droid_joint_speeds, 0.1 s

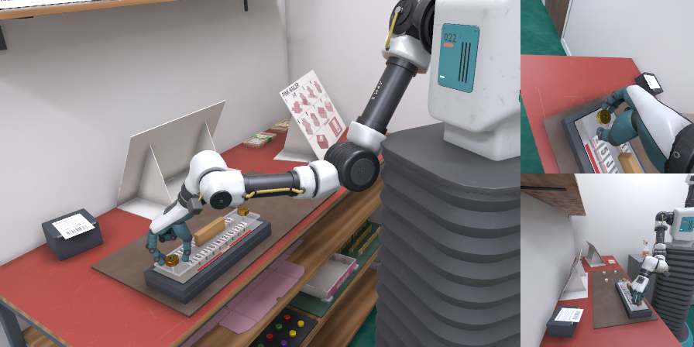R joints 26 -4 72 -18 -65 23, 589 -238 88, -1 -1 -100, 94 -35 -1, 36, tips 15 21 124, 24 72 126, 6 72 125, -10 41 66, -21 40 60. Torso joints 444. Base. Camera 641 618 637, -28 -87 -40, -94 33 -7

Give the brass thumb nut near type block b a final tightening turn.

[0.02, -0.01, 0.10, 0.00, -0.12, -0.04, 0.63, 0.000, 0.000, 0.000, 0.000, 0.000, 0.000, 0.000, 0.000, 0.000, 0.000, 0.000, 0.000, 0.000, 0.000, 0.000, 0.000, 0.000, 0.000, 0.00]
